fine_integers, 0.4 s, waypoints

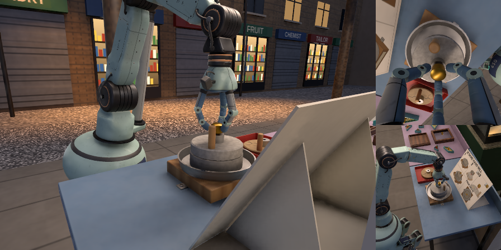R 411 -131 969, 0 0 -100, -86 50 0, 36, tips 0 -26 147, 22 13 147, -23 13 147. Base. Camera 593 -703 1118, -41 88 -24, 90 43 1
41126,-13125,96922,-15661,27229,-11,3565,0,-2560,14672,2219,1321,14687,-2258,1300,14702,0,0,0

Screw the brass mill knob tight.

41135,-13125,96929,-15589,27261,-19,1418,0,-2060,14672,1719,1021,14687,-1758,1000,14702,6,13,3
